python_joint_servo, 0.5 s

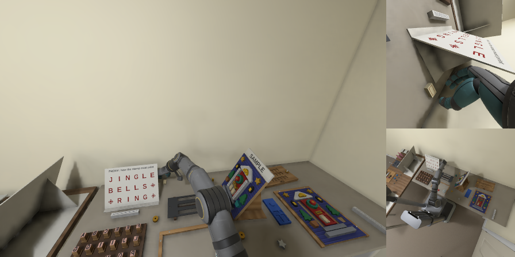R joints -9 53 5 53 38 45 -107, 667 215 60, 48 -2 -88, 4 100 0, 29, tips 13 18 104, 20 60 105, 5 61 105. Torso joints 414. Base. Camera 31 144 643, 91 -15 -39, -17 -99 0
arm.servo_j([-0.165, 0.927, 0.093, 0.930, 0.658, 0.785, -1.861])
arm.gripper.move(0.029)
arm.move_thumb(0.013, 0.018, 0.104)
arm.move_index(0.020, 0.060, 0.105)
arm.move_middle(0.005, 0.061, 0.105)
torso.move(0.414)
base.move(0.000, 0.000, 0.000)

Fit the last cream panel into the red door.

arm.servo_j([-0.148, 0.994, 0.123, 0.939, 0.673, 0.724, -1.922])
arm.gripper.move(0.030)
